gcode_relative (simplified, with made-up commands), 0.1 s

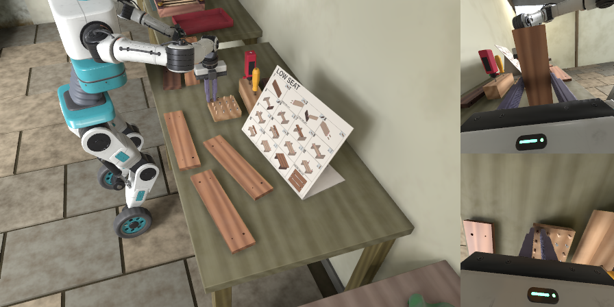R 440 -266 49, 0 0 -100, 99 -17 0, 17. L 435 -54 118, -16 -99 1, -99 16 -1, 68. Base. Camera -79 -1477 998, 32 64 -70, 89 -45 0

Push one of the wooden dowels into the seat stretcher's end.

T1 G91 G1 X-0.2 Y0.0 Z-0.4 A0.0 B0.0 C0.0 S0.0
T2 G91 G1 X0.0 Y0.0 Z0.0 A0.0 B0.0 C0.0 S54.0
